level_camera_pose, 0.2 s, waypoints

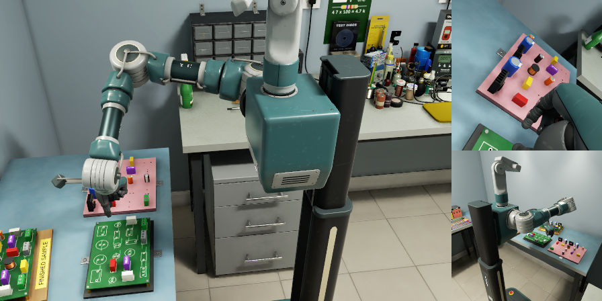R -322 822 923, -1 100 0, -13 0 99, 10, tips 15 29 124, 15 66 125, 6 43 74, -10 41 66, -22 39 59. Base. Camera 885, 0 56 83, 100 0 0
R420706481499600500487500599010t500500500i500500500m500500500r500500500l500500500 B500500500

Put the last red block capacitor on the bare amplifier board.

R416707496499600500487500599005t500501500i500499500m500500501r500499500l501500500
